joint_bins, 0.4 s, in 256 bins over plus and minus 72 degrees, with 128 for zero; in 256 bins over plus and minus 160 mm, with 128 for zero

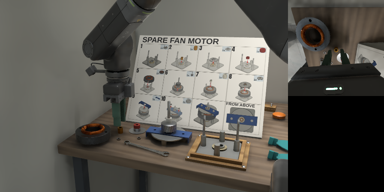R joints -70 61 66 0 53 -25, 327 554 43, 0 0 -100, 100 9 0, 28. Torso joints 527. Base. Camera -423 157 383, 88 37 -30, 38 -92 -2

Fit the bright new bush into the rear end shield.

128 128 128 128 128 128 65 128 128 128 128
